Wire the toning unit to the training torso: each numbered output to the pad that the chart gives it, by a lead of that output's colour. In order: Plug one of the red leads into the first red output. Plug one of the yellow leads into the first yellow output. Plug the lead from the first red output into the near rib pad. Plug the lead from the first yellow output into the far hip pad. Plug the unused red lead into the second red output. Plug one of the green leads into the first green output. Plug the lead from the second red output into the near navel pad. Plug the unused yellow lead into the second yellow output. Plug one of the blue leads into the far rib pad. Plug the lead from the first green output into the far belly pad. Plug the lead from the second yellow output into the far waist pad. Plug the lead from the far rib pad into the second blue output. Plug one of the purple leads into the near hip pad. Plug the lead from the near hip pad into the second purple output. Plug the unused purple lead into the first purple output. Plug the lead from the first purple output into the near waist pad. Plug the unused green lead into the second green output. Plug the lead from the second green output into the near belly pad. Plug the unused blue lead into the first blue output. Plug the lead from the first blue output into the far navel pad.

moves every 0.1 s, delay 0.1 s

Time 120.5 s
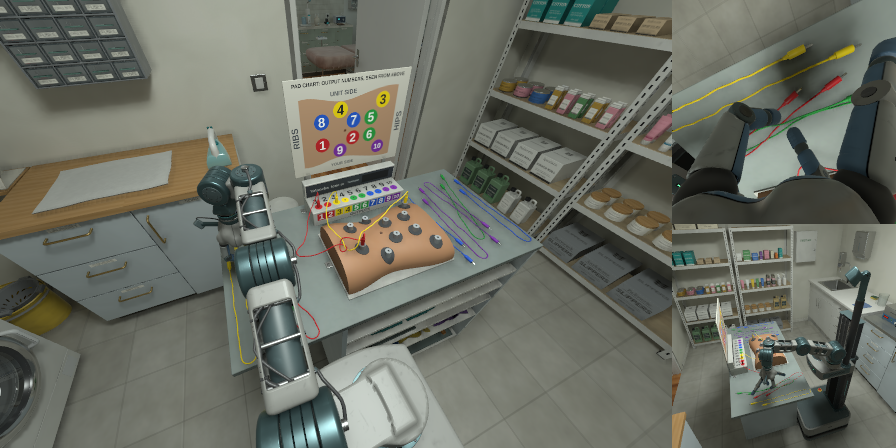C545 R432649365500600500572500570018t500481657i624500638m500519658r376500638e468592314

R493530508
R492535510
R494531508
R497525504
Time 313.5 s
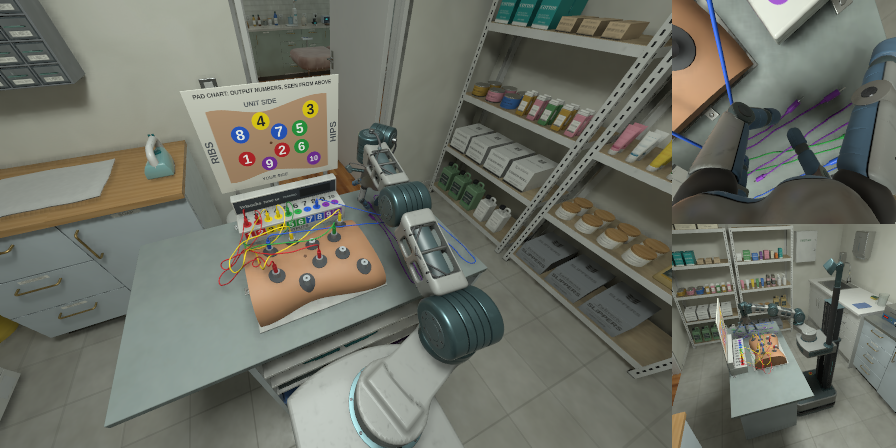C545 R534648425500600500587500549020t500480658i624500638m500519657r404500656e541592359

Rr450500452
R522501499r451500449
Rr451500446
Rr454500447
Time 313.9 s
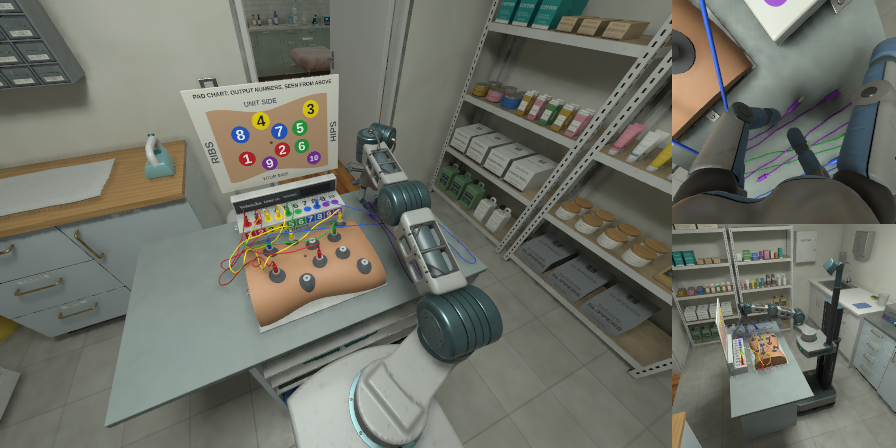C545 R534648425500600500588500547020t500480658i624500638m500519657r393500651e541591359

Rr456500445
hold
R523501499
R515500502500491501500
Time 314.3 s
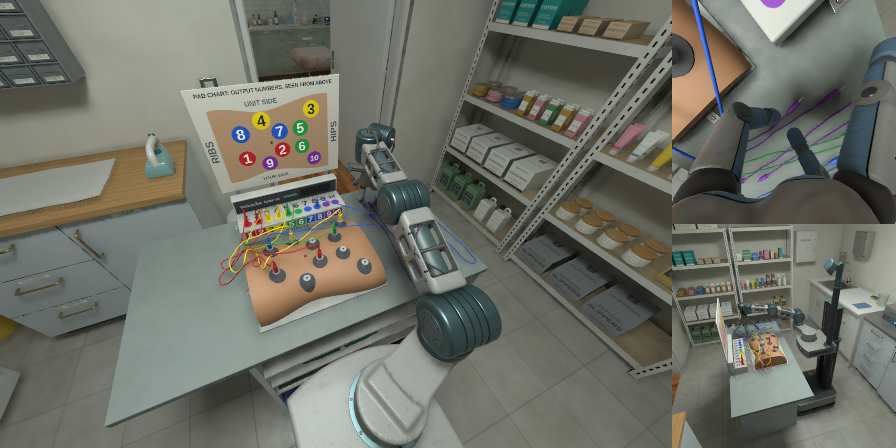C545 R534648425501600500589499546020t500480658i624500638m500519657r388500647e540591359

R506499504500493502500r461500449
R500498505501493502500
R497495505501493502500r471500457
R493489505501494502500r476500462
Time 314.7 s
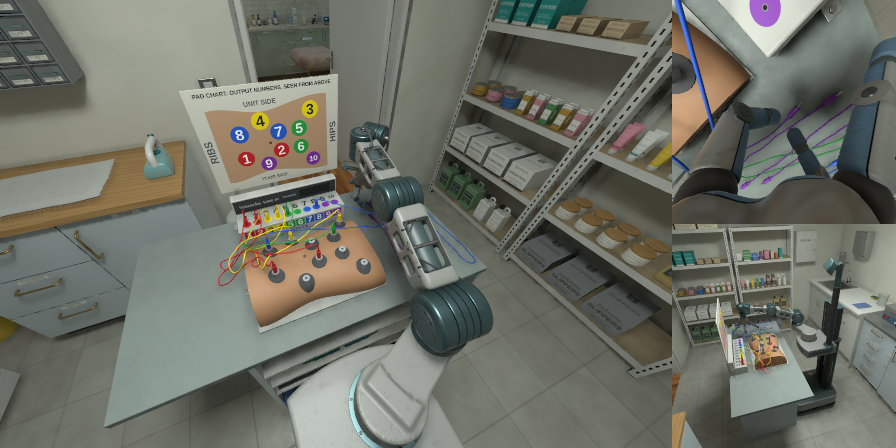C545 R528647427501600499591499542020t500480658i624500638m500519657r371500633e535590362

R490483505501497502500r479500466
R489475504501499502500r482500470
R488469503501500501500r484500474
R490466503500500500500r485500476
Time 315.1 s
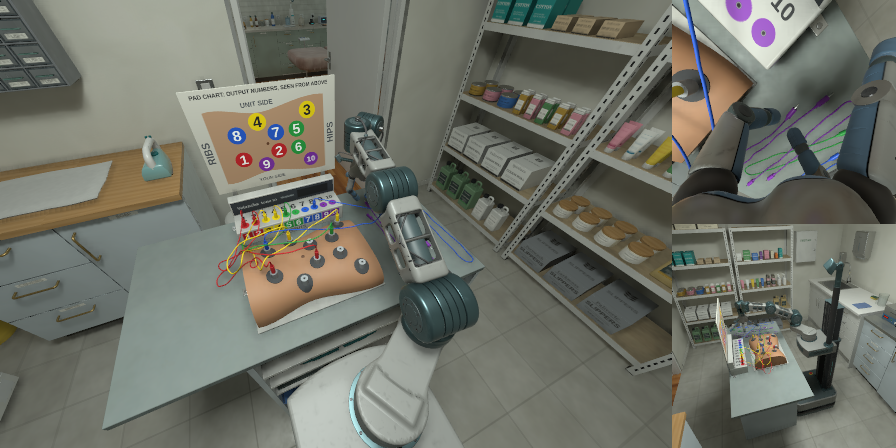C545 R523638429500600500592500539020t500480658i624500638m500519657r367500629e530582363

R492466502500499500500r495500493
R495469501r505500505
R498473499r507500508
R499484499r508500508
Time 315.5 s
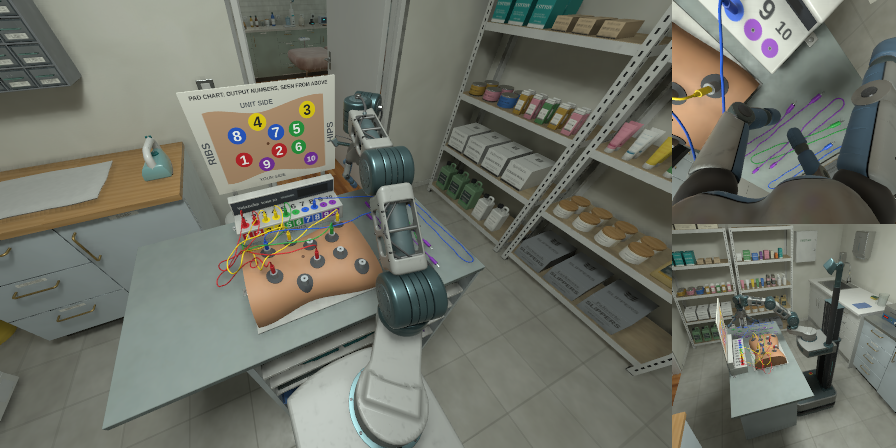C545 R521625429500600500592500539020t500480658i624500638m500519657r371500633e524569360

Rr506500506
R502500500r503500503
R502501500r501500501
R501500500
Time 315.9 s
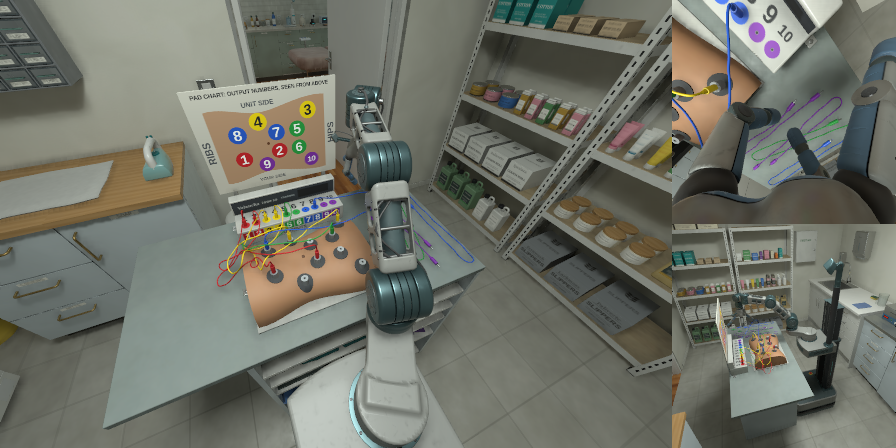C545 R521624429500600500592500539020t500480657i624500638m500519657r377500639e524567359

hold
hold
R502500500500502500500
R509499502500510500500
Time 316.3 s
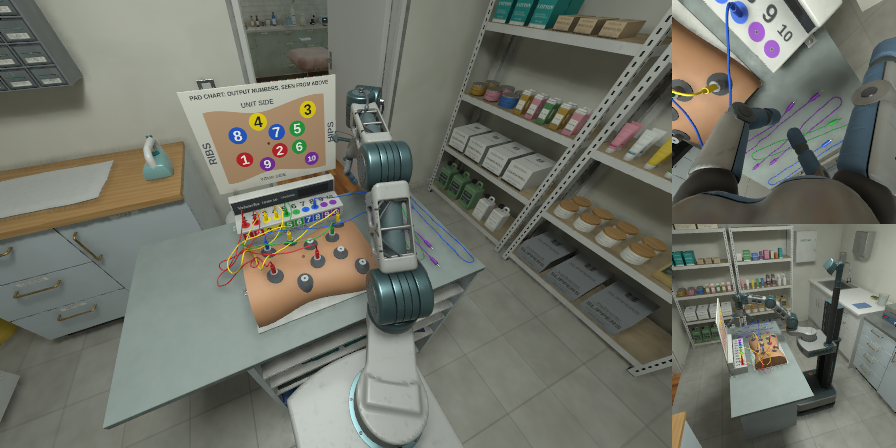C545 R521623429500600500592500539020t500480657i624500638m500519657r377500639e524567360

R518499504500519500500
R527498505500528500500
R533498505500533500500r499500499
R535497501500536500500
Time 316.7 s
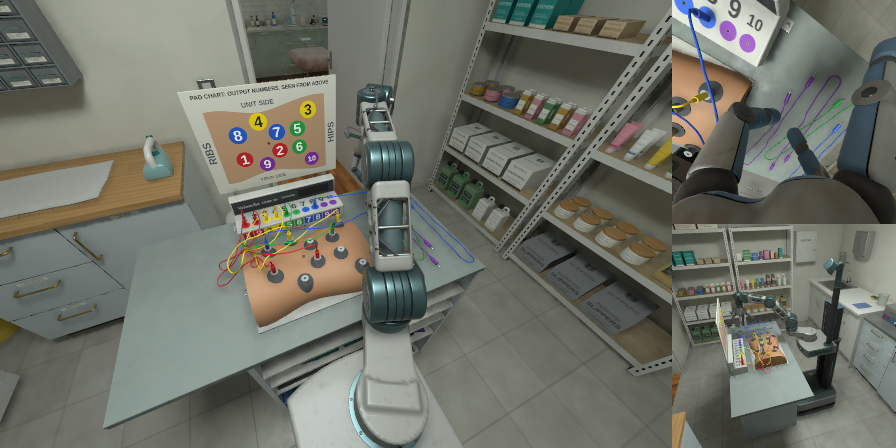C545 R532623431500600500600500501020t500480657i624500638m500519657r377500639e527568361

R535497496500537500500
R534497489500537499500
R532497484500536499500e504492492
R530497480500536500500r499500499e496494494
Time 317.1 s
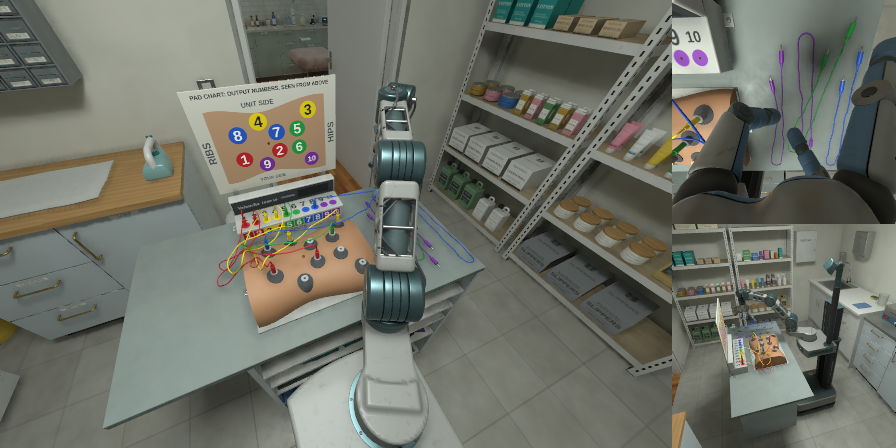C545 R546622428500600501585500448020t500481657i624500638m500519657r376500638e531566359

R526498476499535500500e494496494
R522500471499535500500r499500499e493496492
R519499469499534500500
R513499473499527499500
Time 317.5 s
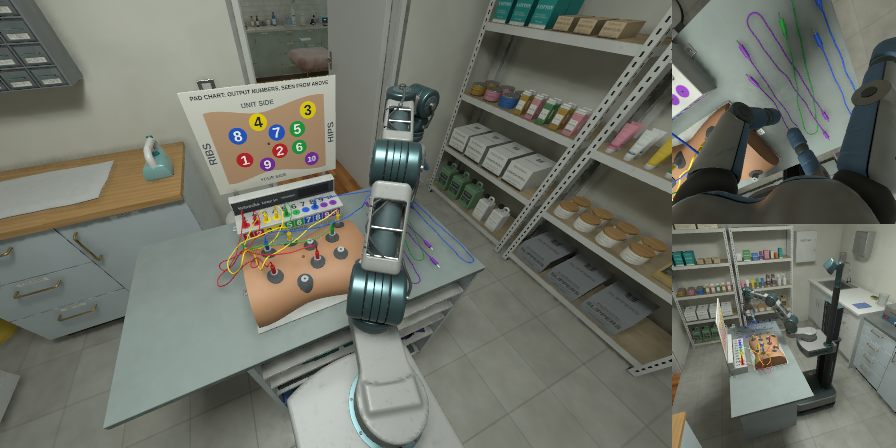C545 R556620417499600501547501412020t500481657i624500638m500519657r375500637e528565356

R510500480499519499500
R506501489499510500500r501500501
R503501496
Rr502500502
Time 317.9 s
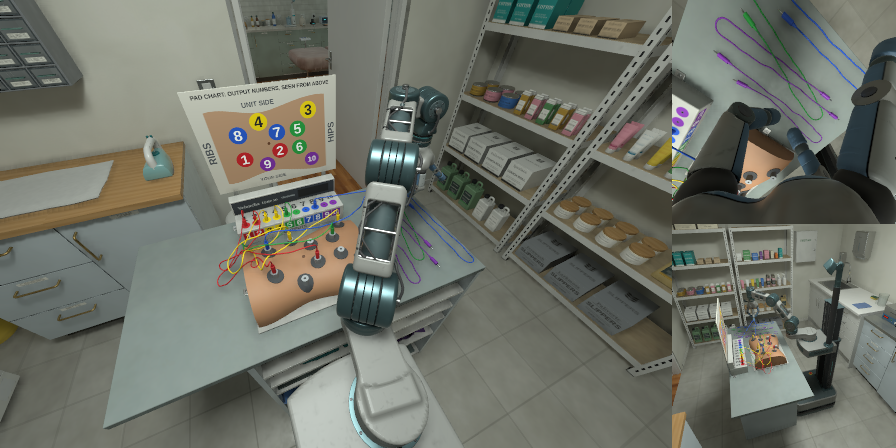C545 R559620411500600501529501404020t500481657i624500638m500519657r374500636e527565355

hold
Rr503500503
R501501498499500501500
R502510491499508504500r503500503
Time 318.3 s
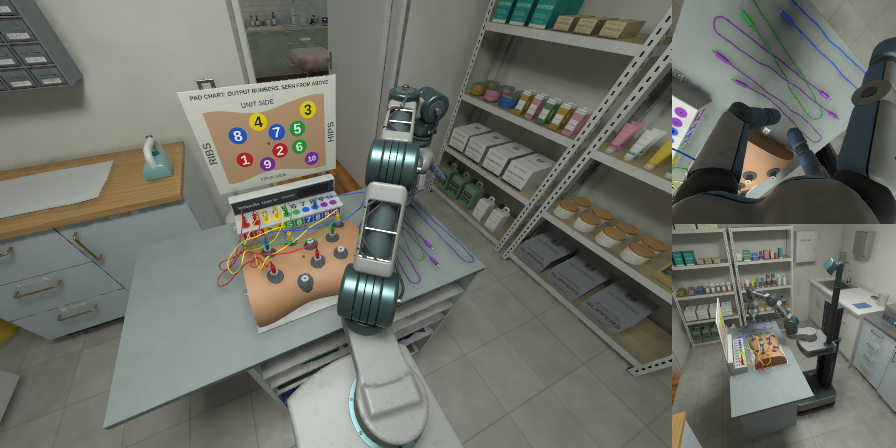C545 R559621411501600500528500404020t500481657i624500638m500519657r375500637e527564355

R503521483499517507500
R504528476499523509500e498527503
R504530470499527510500e499528493
R502530465500529511500r499500499e501531485
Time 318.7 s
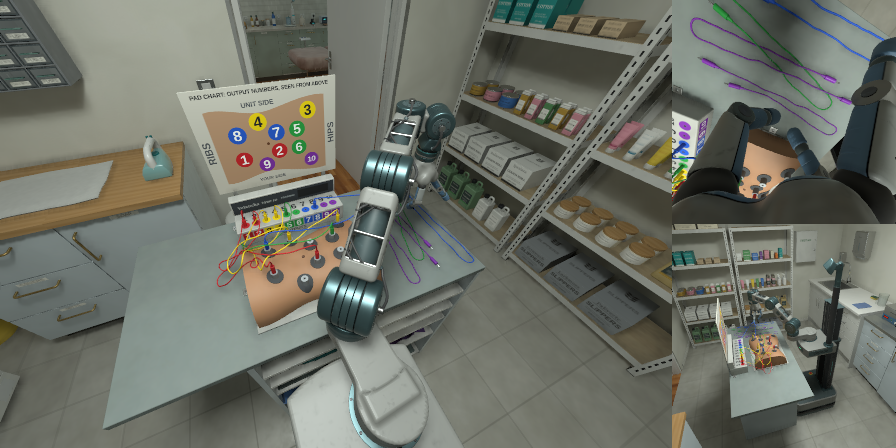C545 R559631402489599501496501400020t500481657i624500638m500519657r377500639e526575356

R500530466501529510500e501532480
R498526471502525509500e502530480
R497520478502520507500e500523482
R498511488500511504500e500512490
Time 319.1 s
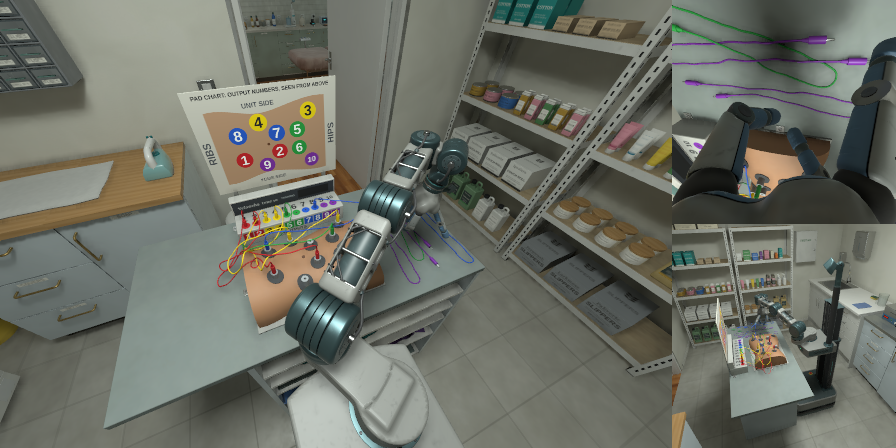C545 R558642390478597511460501409020t500481657i624500638m500519657r375500638e526588347

R500504496e500503497
hold
R501500499500500500500
hold
